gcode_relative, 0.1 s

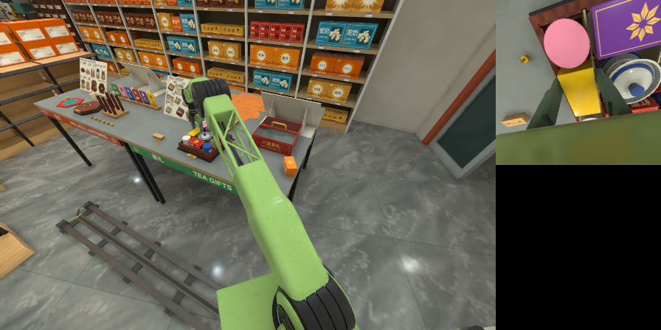R 1118 200 64, 0 1 -100, -72 -70 0, 56. Base. Head -16 43. Camera 19 172 746, 70 -20 -69, -28 -96 0

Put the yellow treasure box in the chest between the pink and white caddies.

G91 G1 X0.0 Y0.0 Z4.6
